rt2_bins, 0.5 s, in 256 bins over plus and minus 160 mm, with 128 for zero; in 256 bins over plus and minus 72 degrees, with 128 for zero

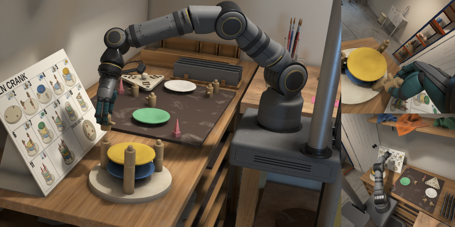R 499 326 1015, 1 -1 -100, -3 100 -1, 21, tips 14 23 104, 18 56 105, 4 57 104. Base. Camera -5 1542 1589, 24 -89 -39, -96 -28 6

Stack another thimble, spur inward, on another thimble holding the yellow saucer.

0 125 137 129 128 128 133 235 128 128 128 128 128 128 128 128 128 128 128 128
